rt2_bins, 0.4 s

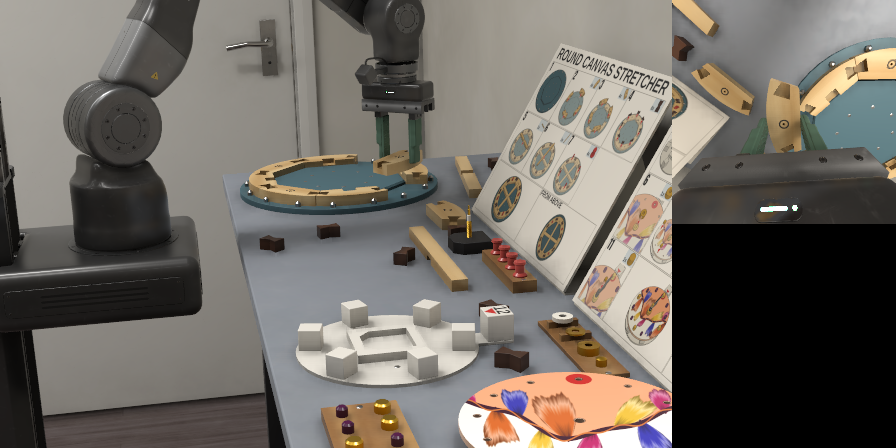R 514 111 92, 0 0 -100, -76 65 0, 45. Base. Camera 161 -1666 488, 13 95 -27, 99 -15 -5

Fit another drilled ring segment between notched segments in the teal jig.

0 141 179 119 127 129 115 173 128 128 128
